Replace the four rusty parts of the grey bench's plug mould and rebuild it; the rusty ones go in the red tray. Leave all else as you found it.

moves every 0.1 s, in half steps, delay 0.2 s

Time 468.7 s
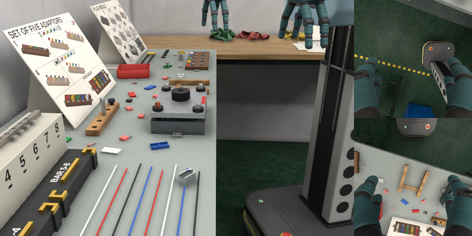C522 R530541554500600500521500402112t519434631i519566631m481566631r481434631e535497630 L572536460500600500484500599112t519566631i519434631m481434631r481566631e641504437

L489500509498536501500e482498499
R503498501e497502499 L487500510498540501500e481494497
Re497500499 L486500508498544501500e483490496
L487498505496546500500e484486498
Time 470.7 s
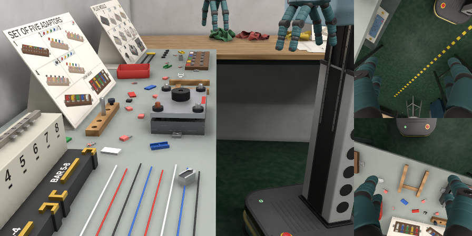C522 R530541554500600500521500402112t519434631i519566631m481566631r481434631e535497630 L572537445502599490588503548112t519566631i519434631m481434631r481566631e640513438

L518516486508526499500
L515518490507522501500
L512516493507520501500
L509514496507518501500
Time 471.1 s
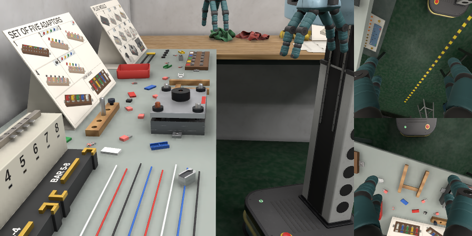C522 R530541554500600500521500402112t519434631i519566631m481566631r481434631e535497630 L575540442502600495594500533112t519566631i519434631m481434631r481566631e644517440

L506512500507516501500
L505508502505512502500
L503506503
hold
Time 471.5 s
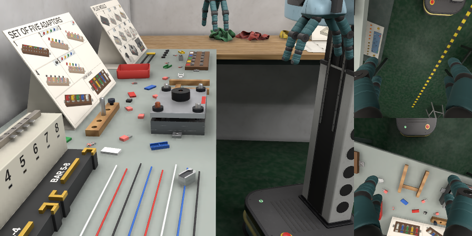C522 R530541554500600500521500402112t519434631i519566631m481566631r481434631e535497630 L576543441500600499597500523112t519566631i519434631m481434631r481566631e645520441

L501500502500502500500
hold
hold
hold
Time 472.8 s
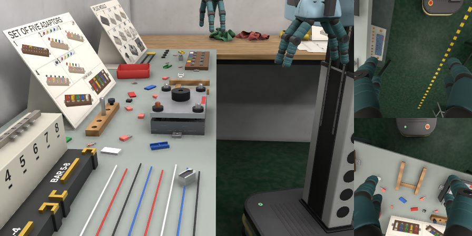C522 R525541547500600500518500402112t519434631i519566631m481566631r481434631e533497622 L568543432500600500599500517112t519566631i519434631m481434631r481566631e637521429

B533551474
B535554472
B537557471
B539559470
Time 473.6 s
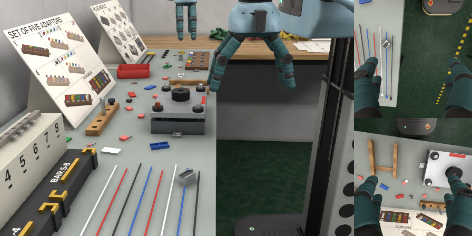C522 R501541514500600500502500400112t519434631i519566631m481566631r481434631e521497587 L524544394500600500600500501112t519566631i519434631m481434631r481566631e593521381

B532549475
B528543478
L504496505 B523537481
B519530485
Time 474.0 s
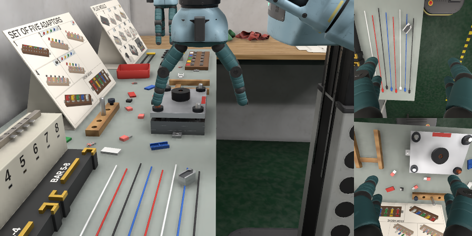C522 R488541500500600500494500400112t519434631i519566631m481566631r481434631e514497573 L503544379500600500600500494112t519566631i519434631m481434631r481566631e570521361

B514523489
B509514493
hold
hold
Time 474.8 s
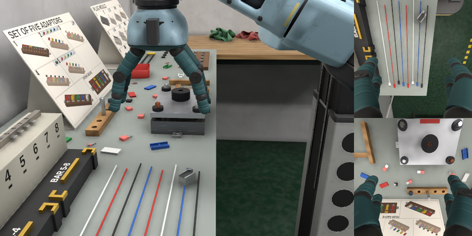C522 R483541495500600500491500400112t519434631i519566631m481566631r481434631e510497565 L492543374500600500599500490112t519566631i519434631m481434631r481566631e558521352

hold
hold
hold
B499496500
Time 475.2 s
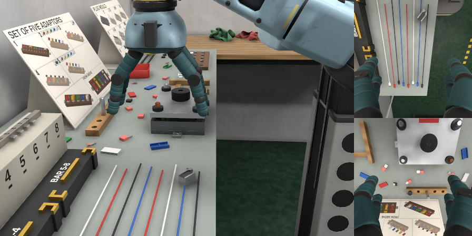C522 R482541494500600500491500400112t519434631i519566631m481566631r481434631e510497565 L492543373500600500599500490112t519566631i519434631m481434631r481566631e558521352

B498486500
B496475499
B496474499
B497483499
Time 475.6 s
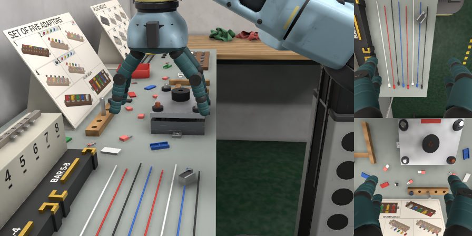C522 R483541498500600501491501400112t519434631i519566631m481566631r481434631e511497571 L493544377500600501600500490112t519566631i519434631m481434631r481566631e559521357

hold
hold
hold
hold
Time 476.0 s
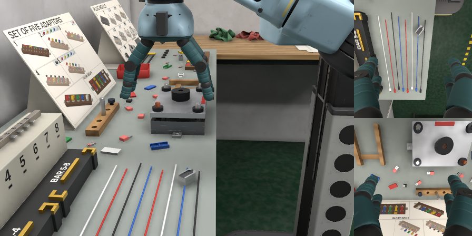C522 R485541505500600500490500400112t519434631i519566631m481566631r481434631e512497575 L494543384500600500599500490112t519566631i519434631m481434631r481566631e560521361

hold
hold
hold
hold
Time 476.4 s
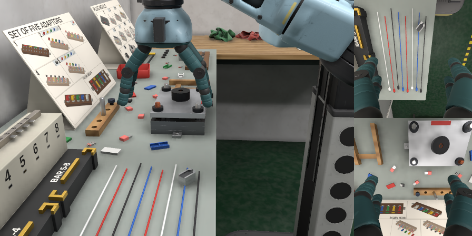C522 R485541504500600500490500400112t519434631i519566631m481566631r481434631e513497575 L494543383500600500599500490112t519566631i519434631m481434631r481566631e560521361

hold
hold
hold
hold
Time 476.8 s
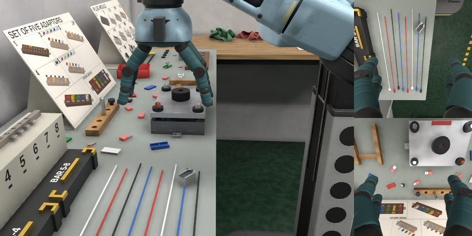C522 R485541504500600500491500400112t519434631i519566631m481566631r481434631e512497575 L494544382500600500599500490112t519566631i519434631m481434631r481566631e560521361

R507504495t500509500i500491500m500491500r500509500 Lt500490500i500510500m500510500r500490500
R513510484t500512500i500488500m500488500r500512500 Lt500488500i500512500m500512500r500488500
R525520466t500511500i500489500m500489500r500511500 Lt500489500i500512500m500512500r500488500
R537530448t500511499i500490499m500490499r500510499 Lt500489500i500511500m500511500r500489500
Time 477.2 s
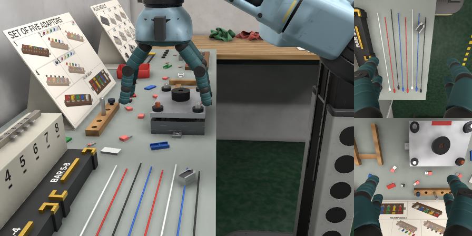C522 R485541503500600500490500400102t519441632i519560632m481560632r481440632e512497574 L494543382500600500599500490102t519558632i519441632m481441632r481559632e560521361

R551544430t500511500i500489500m500489500r500511500 Lt500489500i500511500m500511500r500489500
R561552417t500511500i500489500m500489500r500511500 Lt500489500i500511500m500511500r500489500
R560550418t500512500i500488500m500488500r500512500 Lt500489500i500511500m500511500r500489500
R554544426t500505500i500489500m500489500r500511500 Lt500489500i500511500m500511500r500489500
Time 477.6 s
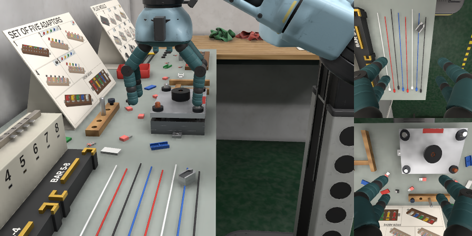C522 R492548492500600500490500400077t519455631i519547631m481547631r481453631e509500567 L494543382500600500599500490076t519545631i519453631m481453631r481547631e560521361

R540532445t500505500i500496500m500496500r500504500 Lt500489500i500511500m500511500r500489500
R529522465t500503500i500495500m500495500r500505500 Lt500488500i500511500m500511500r500489500
R515512483t500505499i500495499m500495499r500505499 Lt500488500i500512500m500512500r500488500
Rt500513498i500480497m500480497r500520497 Lt500487500i500512500m500512500r500488500
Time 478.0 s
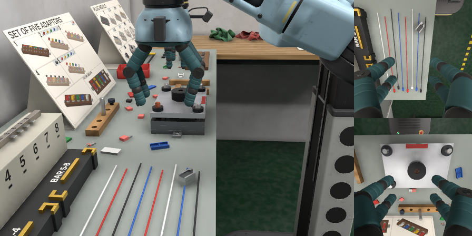C522 R500554482500600500490500400061t519462631i519539631m481539631r481461631e507503558 L494543382500600500599500490051t519532631i519465632m481465632r481535632e560521361

Rt500505499i500493499m500493499r500507499 Lt500494500i500513500m500513500r500487500
Rt500498500i500503500m500503500r500497500 Lt500494499i500506499m500506499r500494499
R503498501t500493501i500509501m500509501r500491501 Lt500498499i500503499m500503499r500497499
Rt500495501 Lt500493498i500508497m500508497r500492497
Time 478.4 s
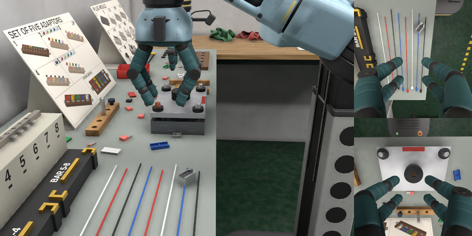C522 R500555481500600500490500400044t519469630i519529630m481529630r481471630e506503557 L494543382500600500599500490027t519521631i519478632m481478632r481522632e560521361

Lt500499500i500501500m500501500r500499500
Lt500494498i500510497m500510497r500490497
R503498503 L503498503t500502501i500498501m500498501r500502501
L506496504i500499501m500499501r500501501e506494498
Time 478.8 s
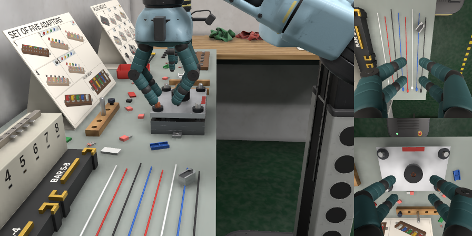C522 R500555481500600500490500400056t519464631i519536631m481536631r481464631e506503557 L494543382500600500599500490019t519517630i519482630m481482630r481518630e560521361

hold
R503498503
hold
hold
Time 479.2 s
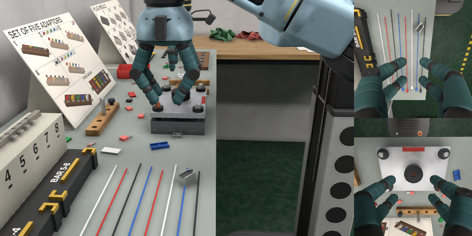C522 R501555481500600500490500400056t519464631i519536631m481536631r481464631e506503557 L495543383500600500599500490021t519519631i519481631m481481631r481519631e561520361

R503508501
R503520501
R503540501
R502558499
R502570499e500524496
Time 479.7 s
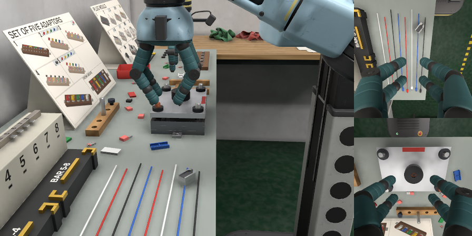C522 R501557481500600500490500400056t519464631i519536631m481536631r481464631e506504557 L495543383500600500599500490022t519519631i519481631m481481631r481519631e561520361

R500572500e501526497
R501566502
R501556502
R503544501
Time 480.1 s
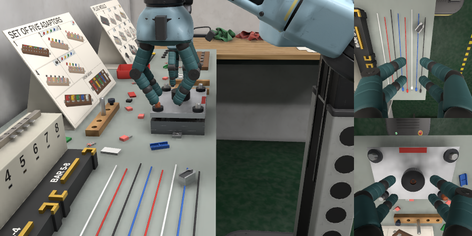C522 R500568480500600500490500400056t519464631i519536631m481536631r481464631e507509556 L495543383500600500599500490022t519519631i519481631m481481631r481519631e561520361

R503534503
hold
hold
R503502501
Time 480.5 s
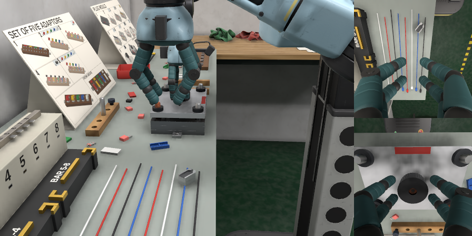C522 R500576480500600500491500400056t519464631i519536631m481536631r481464631e507512556 L495543383500600500599500490022t519519631i519481631m481481631r481519631e561520361

Rt500506500i500494500m500494500r500506500
R503500501500502500500t500512500i500488500m500488500r500512500
Rt500512500i500488500m500488500r500512500
Rt500503499i500495499m500495499r500505499
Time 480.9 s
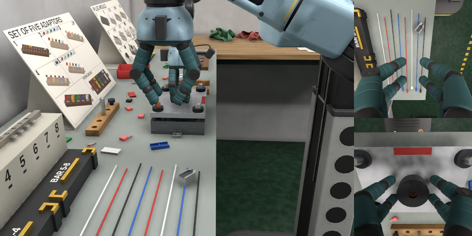C522 R500577480500600500490500400051t519466631i519534631m481534631r481466631e507512556 L495543383500600500599500490022t519519631i519481631m481481631r481519631e561520361

Rt500511497i500482495m500482495r500518495
Rt500521492i500468486m500466486r500534486
R501498502t500528488i500459478m500458478r500543478
R501492502t500521492i500468485m500466484r500535484
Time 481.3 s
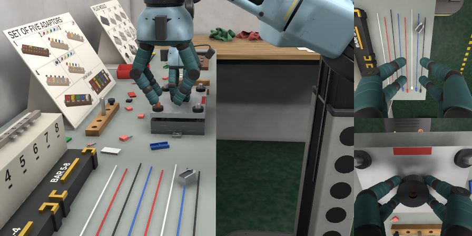C522 R500577480500600500490500401033t519475630i519524630m481526631r481474631e507512556 L495543383500600500599500490022t519519631i519481631m481481631r481519631e561520361

R501486502t500519493i500470487m500469486r500532486
R501480502t499521492i500466484m500465483r500535483
R503476501t499524490i500463480m500461479r500539479
R503476501t499525489i500461478m500460477r500541477
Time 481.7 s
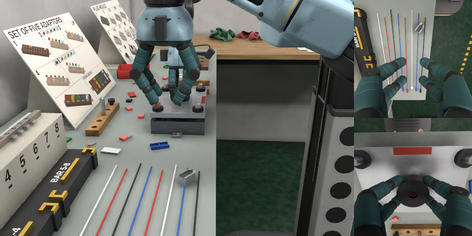C522 R500576480500600500490500401030t519477630i519523630m481525631r481475631e507512556 L494543383500600500599500490022t519519631i519481631m481481631r481519631e561520361

Rm500460478
R504478500
R503480501
L503500501
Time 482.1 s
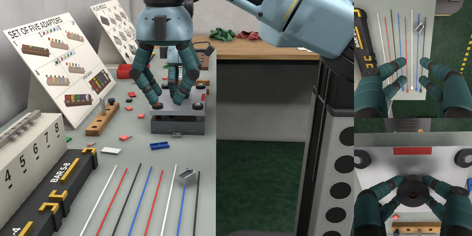C522 R500574480500600500490500401030t519477629i519523630m481524631r481475631e507511556 L495543383500600500599500490022t519519631i519481631m481481631r481519631e561520361

hold
hold
R503482503
R503470503
R503450503
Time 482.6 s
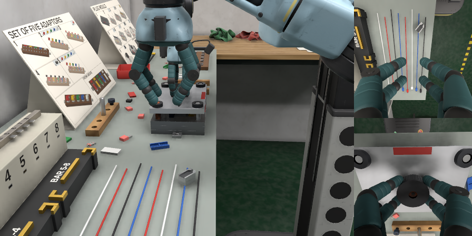C522 R500574480500600500490500401030t519477629i519523630m481524631r481475631e507511556 L494543382500600500599500490022t519519631i519481631m481481631r481519631e561520361

R503434503
R504426511
R507432523
R508446546
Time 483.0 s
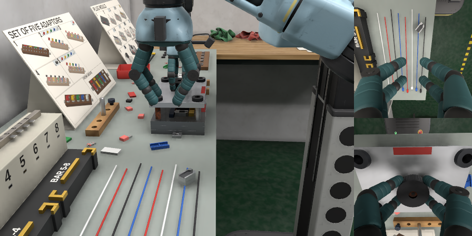C522 R500567481500600500490500401030t519477629i519523630m481524631r481475631e507507557 L494543382500600500599500490022t519519631i519481631m481481631r481519631e561520361

R511464571e517486564
R512480599e530492589
R515488619e543494608
R516494631e558496617
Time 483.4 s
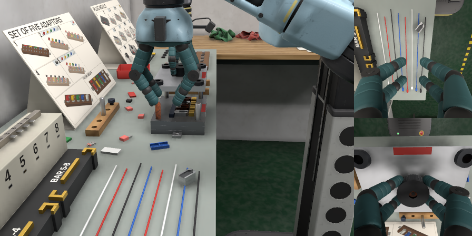C522 R501560488500600500490500401030t519477629i519523630m481524631r481476631e509505567 L494543382500600500599500490022t519519631i519481631m481481631r481519631e561520361

R518494635e571494618
R518492635e584488617
R518492637e595488608
R518490637e608492601
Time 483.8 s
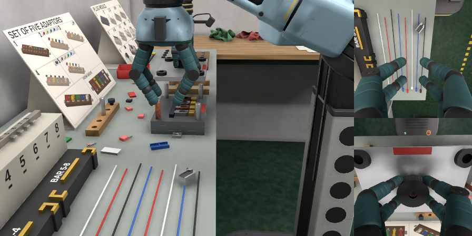C522 R503560510500600499490499401030t519477629i519523630m481524631r481476631e520504588 L494543383500600500599500490022t519519631i519481631m481481631r481519631e561520361

R518490635e616494591
R517494629e620494579
R515502619e613500560
R513518596e593500544
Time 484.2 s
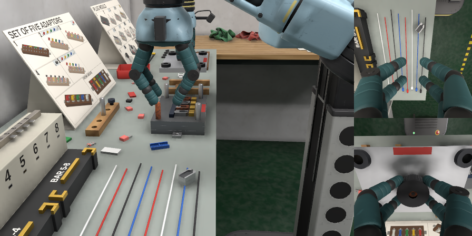C522 R505560533500600499490499401030t519477629i519523630m481524631r481476631e540504604 L494543383500600500599500490022t519519631i519481631m481481631r481519631e561521361

R511536571
R508552542
R505562522
R503566507
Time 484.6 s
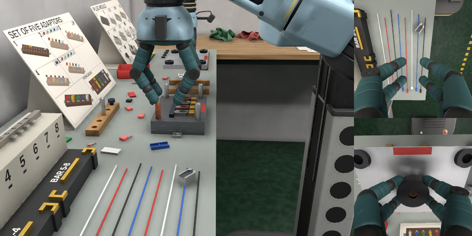C522 R507565549500600499490499401030t519477629i519523630m481524631r481476631e553505610 L495543383500600500599500490022t519519631i519481631m481481631r481519631e561520361

R503564501
R504552499
R504538499
R504524499
